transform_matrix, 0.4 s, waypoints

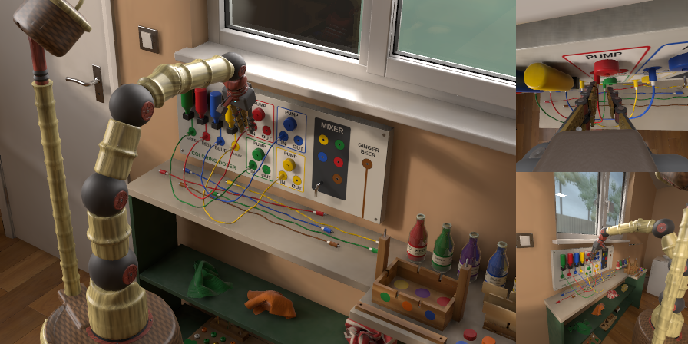R 626 282 281, 36 27 -89, 37 -92 -13, 20. Base. Camera -512 -1530 1346, 47 73 -50, 84 -54 0
matrix: 0.856 0.374 0.357 0.626 0.289 -0.919 0.269 0.282 0.428 -0.127 -0.895 0.281; gripper: 0.020
base: 0.000 0.000 0.000

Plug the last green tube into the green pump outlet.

matrix: 0.945 -0.031 0.325 0.641 -0.070 -0.992 0.109 0.123 0.319 -0.126 -0.939 0.269
